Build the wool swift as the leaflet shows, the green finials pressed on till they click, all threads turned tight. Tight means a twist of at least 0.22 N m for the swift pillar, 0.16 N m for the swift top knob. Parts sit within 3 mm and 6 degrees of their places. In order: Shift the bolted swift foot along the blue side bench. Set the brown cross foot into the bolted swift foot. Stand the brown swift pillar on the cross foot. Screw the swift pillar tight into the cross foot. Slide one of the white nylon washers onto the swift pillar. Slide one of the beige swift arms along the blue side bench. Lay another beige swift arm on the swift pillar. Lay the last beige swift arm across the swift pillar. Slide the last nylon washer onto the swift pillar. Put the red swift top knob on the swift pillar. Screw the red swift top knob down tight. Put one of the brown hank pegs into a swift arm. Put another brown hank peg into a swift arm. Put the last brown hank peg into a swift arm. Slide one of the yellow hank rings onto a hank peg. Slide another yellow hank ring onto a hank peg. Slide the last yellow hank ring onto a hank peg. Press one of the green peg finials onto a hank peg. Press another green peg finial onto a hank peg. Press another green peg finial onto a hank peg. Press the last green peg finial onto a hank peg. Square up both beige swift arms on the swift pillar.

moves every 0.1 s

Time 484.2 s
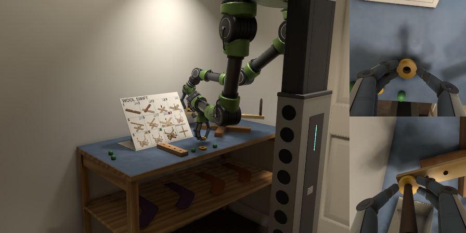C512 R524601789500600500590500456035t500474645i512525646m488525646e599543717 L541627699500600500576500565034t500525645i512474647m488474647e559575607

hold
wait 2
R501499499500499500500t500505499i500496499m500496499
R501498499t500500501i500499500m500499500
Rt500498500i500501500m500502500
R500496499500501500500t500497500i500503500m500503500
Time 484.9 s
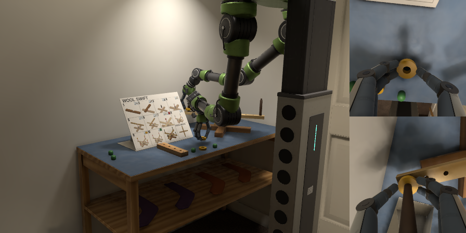C512 R524601789500600500590500457037t500472646i512526647m488526646e599543717 L541627699500600500576500565034t500525645i512474647m488474647e559575607

R500482499t500497499i500504500m500504500
R500465499t500493500i500508500m500508500
R501449499t500486500i500515500m500515500
R501441499
R502436498500499500500
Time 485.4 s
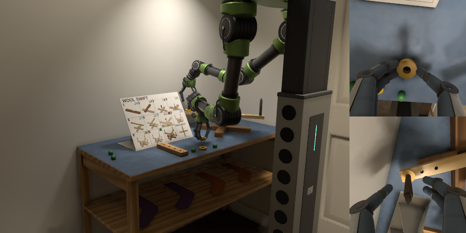C512 R524586789500600500590501456066t500458646i512541647m488541646e599542718 L541627699500600500576500565034t500525645i512474647m488474647e559575607

R504435494500497499500
R512439481501491499500
R520446466501484498500
R529460450502480497500
R536474440502478497500
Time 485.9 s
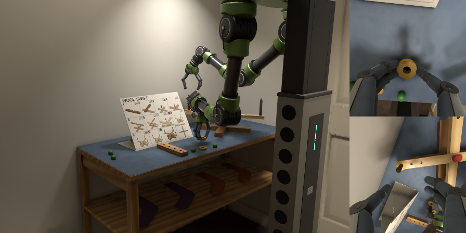C512 R529566781501600502595500468069t500456646i512543647m488543646e600544716 L541627699500600500576500565034t500525645i512474647m488474647e559575607

R540487434501478497500
R541495431501479497500
R541500431501480497500
R541502430501481497500
R541504431501481497500
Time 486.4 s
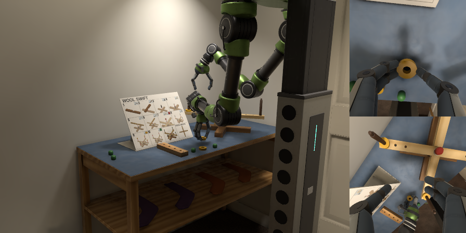C512 R544563756503600506600497495069t500456646i512543647m488543646e609559703 L541627699500600500576500565034t500525645i512474647m488474647e559575607

R541506430501481497500
R541509431501482496500
R541512431501482496500
R540516431500483496500
R538520432500483497500 L500499502
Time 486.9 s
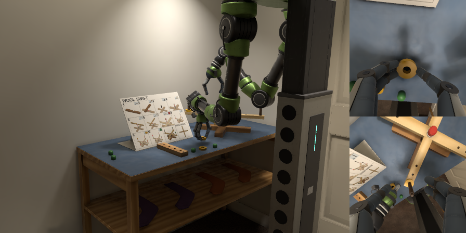C512 R559567729505599509598493519069t500456646i512543647m488543646e621569687 L541627699500600500576500565034t500525645i512474647m488474647e559575607

R535527434499483496500 L496495515500499499500
R532534436498483495500 L492490530499498497500
R528542440497484495500 L495483547499497497500
R524549444497485497500 L502477557498498496500
R520554447497487498500 L511468559
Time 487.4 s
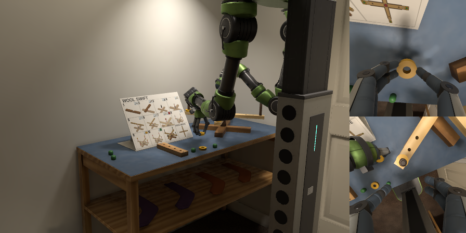C512 R570580705509599509591489540069t500456646i512543647m488543646e639576671 L540623711503600499575499567034t500525645i512474647m488474647e555572619

R518557448497487499500 L517459556499499496500
R516558449497488500500 L522451549499499496500
R514560450497488500500 L526446543499499495500
R513561452497489500500 L531445538499500496500
R512562453498489500500 L536446534498501498500
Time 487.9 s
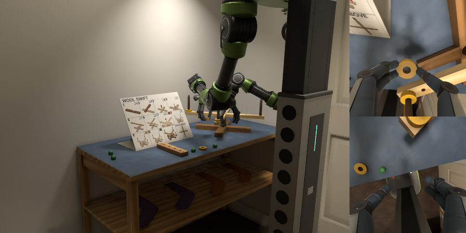C512 R576605684508599507582489556069t500456646i512543647m488543646e660575660 L550603732509600496574496567034t500525645i512474647m488474647e552564638

R512562453498489501500 L542448530497502499500
R511562453498489501500 L548451527497502500500
R511562454497489501500 L554455525497502500500
R511560456497489501500 L558459523497502501500
R510554461498490501500 L561463521497501501500
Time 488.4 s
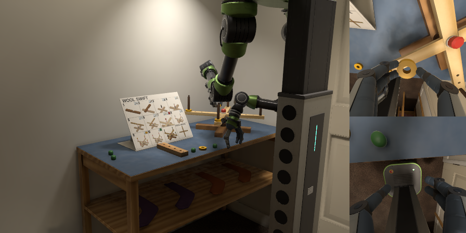C512 R580629666507600505573491568069t500456646i512543647m488543646e673573660 L569586742508599492576499565034t500525645i512474647m488474647e558556651

R508544468498492501500 L564466519497501501500
R506529478 L565468517497501500500
L567470515498501500500t500492498i500509498
L568472513500500501500
L569474511502499502500
